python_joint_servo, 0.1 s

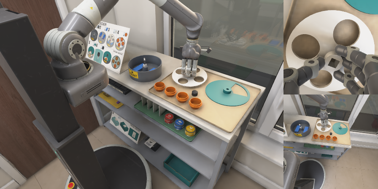R joints -7 61 -41 87 29 61 94, 634 -214 54, -3 -1 -100, -93 -36 3, 34, tips 0 -24 174, 30 16 176, 0 34 179, -30 18 176. Torso joints 825. Base. Camera -212 -649 649, 54 56 -63, 66 -75 -9
arm.servo_j([-0.130, 1.056, -0.723, 1.514, 0.506, 1.058, 1.634])
arm.gripper.move(0.034)
arm.move_thumb(0.000, -0.024, 0.174)
arm.move_index(0.030, 0.016, 0.176)
arm.move_middle(0.000, 0.034, 0.179)
arm.move_ring(-0.030, 0.018, 0.176)
torso.move(0.825)
base.move(0.000, 0.000, 0.000)

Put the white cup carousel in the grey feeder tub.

arm.servo_j([-0.131, 1.053, -0.725, 1.513, 0.501, 1.065, 1.635])
arm.gripper.move(0.019)
arm.move_thumb(0.000, -0.021, 0.173)
arm.move_index(0.030, 0.020, 0.177)
arm.move_middle(0.000, 0.021, 0.176)
arm.move_ring(-0.030, 0.022, 0.177)
